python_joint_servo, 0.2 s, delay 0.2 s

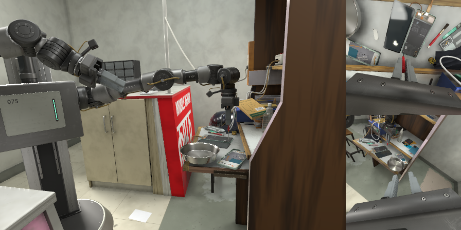R joints 114 -7 -78 81 -49 -6 -94, 513 265 300, 34 79 -51, 87 -6 49, 28. L joints -67 133 -23 20 44 83 -152, 532 738 99, 1 1 -100, -58 82 0, 9. Torso joints 467. Camera 1148 75 337, -84 50 -21, 52 85 -5
right.servo_j([1.993, -0.121, -1.362, 1.417, -0.862, -0.099, -1.643])
right.gripper.move(0.028)
left.servo_j([-1.164, 2.315, -0.397, 0.358, 0.762, 1.445, -2.661])
left.gripper.move(0.009)
torso.move(0.467)

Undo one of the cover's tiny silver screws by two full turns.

right.servo_j([1.995, -0.120, -1.361, 1.418, -0.864, -0.099, -1.642])
left.servo_j([-1.149, 2.315, -0.396, 0.361, 0.759, 1.461, -2.662])
left.gripper.move(0.000)
